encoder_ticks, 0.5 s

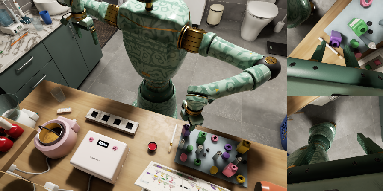R joints 147 74 -96 141 -100 130 -157, 289 -281 285, 0 0 -100, 0 -100 0, 110. L joints 128 83 -121 127 120 -102 31, 384 379 108, 0 2 -100, 69 72 2, 46. Torso joints 253. Base. Camera 792 431 805, -50 -36 -79, -54 84 -4
3716,2889,952,3647,914,3525,267,110,3504,2996,669,3492,3418,883,2400,46,253,0,0,2048

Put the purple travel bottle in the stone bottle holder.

3715,2890,951,3648,913,3524,267,110,3445,2990,652,3485,3335,963,2371,46,253,0,0,2048
